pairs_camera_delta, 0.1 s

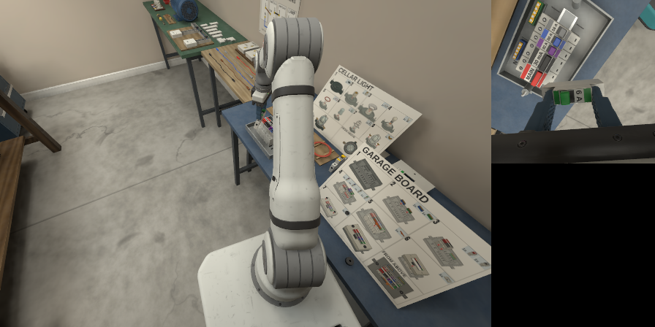R 68 -222 893, -1 60 80, -41 73 -55, 44. Base. Head -19 53. Camera 758, 0 -60 -80

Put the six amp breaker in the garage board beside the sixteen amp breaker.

position x=+0 y=+0 z=+0 rotation rx=+0.0 ry=+0.1 rz=+0.1 grip=-11 | base forward=-32 left=+1 turn_left=-3.0
